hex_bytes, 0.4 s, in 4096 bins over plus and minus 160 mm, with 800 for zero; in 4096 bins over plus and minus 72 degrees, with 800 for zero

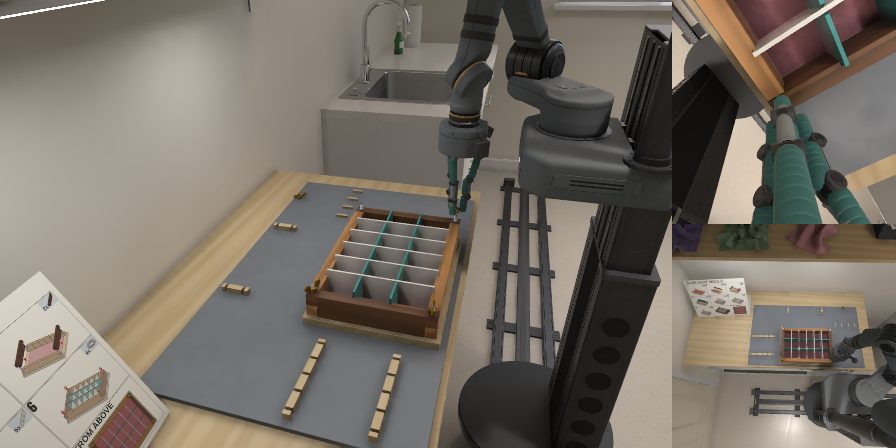R 257 554 1016, 0 100 0, -99 0 11, 17. Base. Camera 671, -2 50 86, 100 3 0

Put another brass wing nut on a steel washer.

8107ED84D800800800EE6800800800
